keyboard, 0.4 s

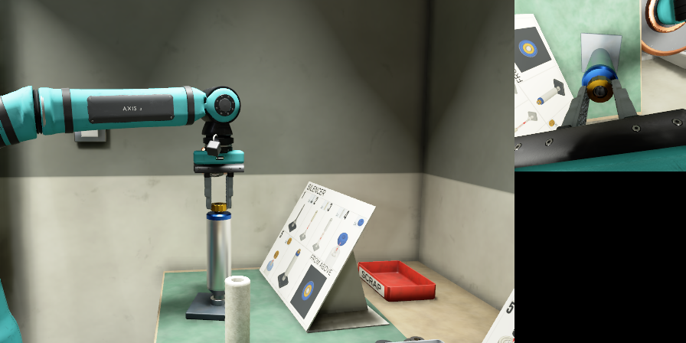R -87 194 1095, 0 100 0, -98 0 -19, 35. Camera 1268, 0 11 99, 100 -1 0

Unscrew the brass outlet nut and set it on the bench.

> r3 s1 q40 x34
